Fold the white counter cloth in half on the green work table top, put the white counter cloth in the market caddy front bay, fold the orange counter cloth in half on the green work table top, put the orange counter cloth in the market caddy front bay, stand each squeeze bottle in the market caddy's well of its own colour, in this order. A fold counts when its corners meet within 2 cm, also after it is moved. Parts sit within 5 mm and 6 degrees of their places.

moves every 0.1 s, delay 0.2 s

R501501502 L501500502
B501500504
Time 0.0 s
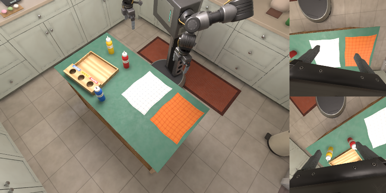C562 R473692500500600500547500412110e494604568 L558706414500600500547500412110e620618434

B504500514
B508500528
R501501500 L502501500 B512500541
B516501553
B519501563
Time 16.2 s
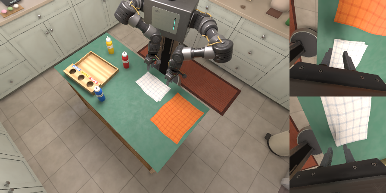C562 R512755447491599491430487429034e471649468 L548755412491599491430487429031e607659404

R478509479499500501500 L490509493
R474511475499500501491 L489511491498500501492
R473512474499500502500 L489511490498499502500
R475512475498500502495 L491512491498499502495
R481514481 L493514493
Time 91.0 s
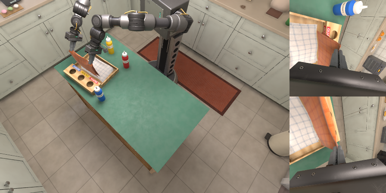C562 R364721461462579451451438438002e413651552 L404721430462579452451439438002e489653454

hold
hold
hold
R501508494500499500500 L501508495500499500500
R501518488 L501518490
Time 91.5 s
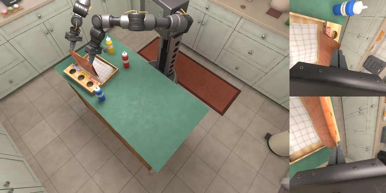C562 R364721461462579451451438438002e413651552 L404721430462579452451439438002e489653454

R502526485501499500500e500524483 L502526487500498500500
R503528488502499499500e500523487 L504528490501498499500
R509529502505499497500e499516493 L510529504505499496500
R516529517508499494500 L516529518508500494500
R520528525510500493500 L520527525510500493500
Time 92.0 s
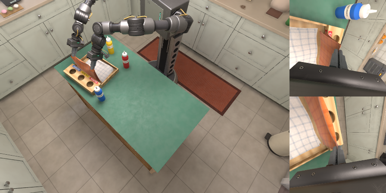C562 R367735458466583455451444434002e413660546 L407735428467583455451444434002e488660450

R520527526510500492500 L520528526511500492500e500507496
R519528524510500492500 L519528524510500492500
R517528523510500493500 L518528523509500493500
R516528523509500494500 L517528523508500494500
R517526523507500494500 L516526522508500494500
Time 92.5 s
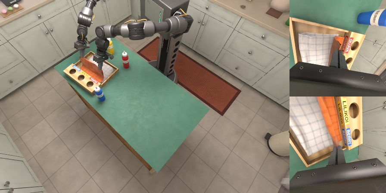C562 R377750471477593470445463426002e412663547 L417750441478593470444463426002e488665448

R517526522507500494500 L517526521507500495500
R516526521507500495500 L516525520506500495500
R515524519506500496500 L515524519506500496500
R513519517504500497500 L513520518505500496500
R511514515503500498500 L511514515503500498500
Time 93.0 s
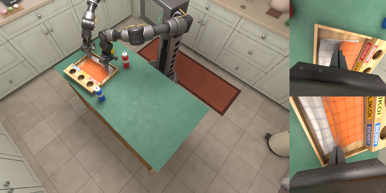C562 R385763482485597481442476422002e409668549 L425763452486597481442476422002e488673446

R509510513502500498500 L509510513502500499500
R505504507 L505505507501500499500
hold
hold
R500500500
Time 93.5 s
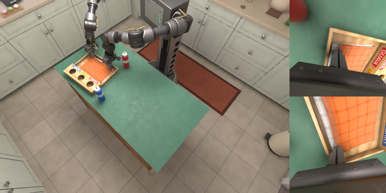C562 R388766486488598483441479422002e408669551 L428767456488598483441479422002e488676445

hold
R500500500500500500510 L500499500500500500510
R499499498500500500508 L500499499500500500508
R499498497500500500518 L499498497500500500518
R498498497 L498498496
R498496497 L497496496
R498488497 L497488497
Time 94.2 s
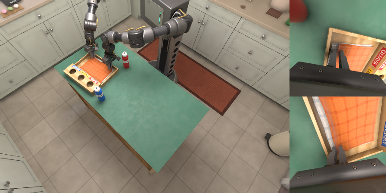C562 R387766485488598483441479422011e408669550 L427766455488598483441479422013e488676445

R498477497 L498478497e502482501
R498469498 L500469496
R498466501499501499512 L504464492499501501500e508470496
R500469515496504495500 L517465484498502501500e518468483
R501474529493507492514 L531467474497503501500e530462472
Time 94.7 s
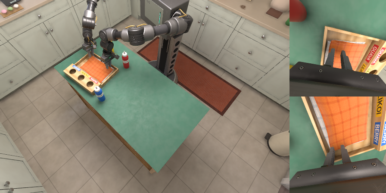C562 R386756484488598483441479422027e409662551 L426756453488598483441479422020e490666445

R505479537491509489500 L541470470497504501500e539463465
R509481537490510488514 L546471468496504502500e544468464
R513482533490510488500 L547474468496504502500e546475465
R516482529490510488514 L547474466496505501500e548477468
R520482524490509488500 L546474467496505501500e550479472
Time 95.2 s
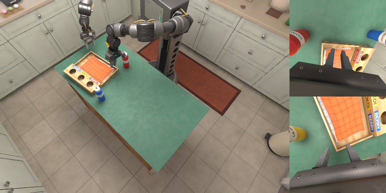C562 R389743501502595468426480436060e401658581 L447738437483596477437472428020e510649428

R523483522490509488510 L546473467496504501500e553481474
R527482518490510488500 L547473467496504501500e556484477
R530481514490510488500 L547473467496504502500e559486479
R534481509490510488500 L547473466496504502500e561490482
R537481505490509488500 L546473467496504501500e561487489
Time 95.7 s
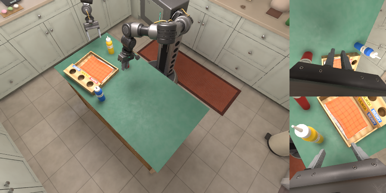C562 R402733511513586450412487454083e399661607 L472724420477593472432464436020e539640414

R539483501490509488500 L543476469496504501500e559487496
R537484499491508489503 L539477472496504501500e555493497
R530487498493506492500 L531482478497503501500e544500497
R522491498495504494500 L522487484498502500500
R512496498 L511494491
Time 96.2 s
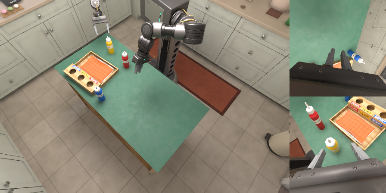C562 R421724512519573435405498469086e401665619 L493712405472591468429458443020e569636411

hold
hold
hold
hold
hold
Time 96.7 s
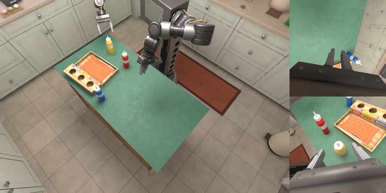C562 R423723512521571433404500471086e401666620 L496710403473590467428458444020e572636410

hold
hold
hold
R501509496499501500497
R502518492499501500496
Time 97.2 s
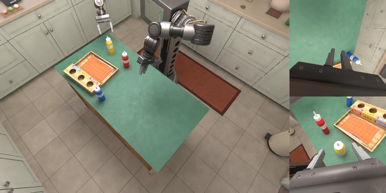C562 R424723512521571433404500471086e401666620 L496710403473590467428458444020e572636410

R503529488
R503534485500500500496e493515479
R503535485
R504532486500501500496
R504527489
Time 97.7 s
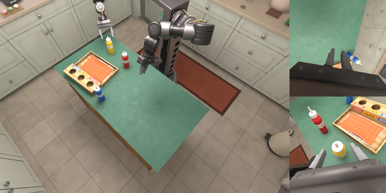C562 R425737505520571432404500471078e398673612 L496710403473590467428458444020e572636410

R503521492499500500496
R502517494
R501515495500500500475
R501508497
hold
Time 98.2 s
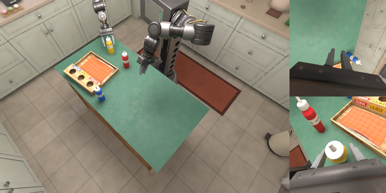C562 R426748501520570432404500472064e396681606 L496710403473590467428458444020e572636410

hold
hold
hold
R499490499
R499478499500500501500
R495462499500501501500e503472502
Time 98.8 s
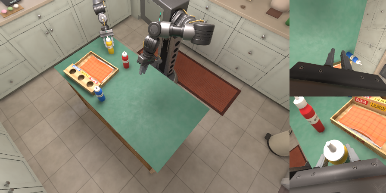C562 R426749501520571432404500472050e396681606 L496710403473590467428458444020e572636410

R488455501500503500500
R469459503500507500500
R450469505500511500500
R440475506500514500500
R440477506499514500500
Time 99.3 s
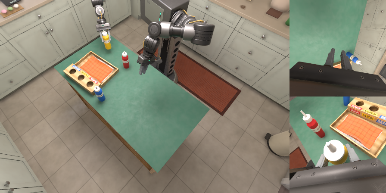C562 R414730502513571431402500481050e398669611 L496710403473590467428458444020e572636410

R444478505499513500500e504489508
R448478505500512501500e503489504
R459482504500510501500e502492501
R472488503500507500500
R485494502500504500500
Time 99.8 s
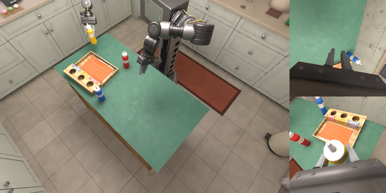C562 R388720504499571429400500502050e400664615 L496710403473590467428458444020e572636410

hold
hold
hold
hold
hold
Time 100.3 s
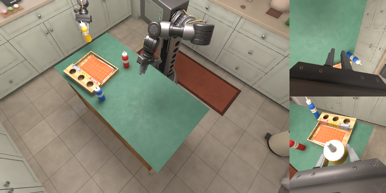C562 R382718505495571429400500507050e400664615 L496710403473590467428458444020e572636410

R501500500
hold
hold
hold
B500500504
B501500515
